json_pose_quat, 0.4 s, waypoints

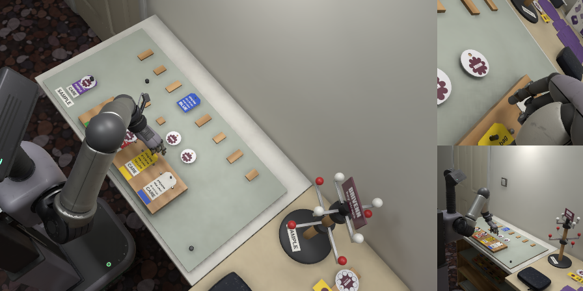R 414 -55 78, 6 -1 -100, 16 -99 1, 43, tips 12 1 104, 12 77 106, 5 36 62, -8 34 55. Base. Camera 109 -529 1314, 35 25 -90, 76 -64 11
{"arm": {"position": [0.414, -0.055, 0.078], "rotation": [0.005, 0.996, 0.079, 0.030], "gripper": 0.043, "thumb": [0.012, 0.001, 0.104], "index": [0.012, 0.077, 0.106], "middle": [0.005, 0.036, 0.062], "ring": [-0.008, 0.034, 0.055]}, "base": [0.000, 0.000, 0.000]}

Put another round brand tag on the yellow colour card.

{"arm": {"position": [0.496, -0.047, 0.062], "rotation": [0.010, 0.976, 0.217, 0.003], "thumb": [0.013, 0.002, 0.104], "middle": [0.005, 0.037, 0.061]}}
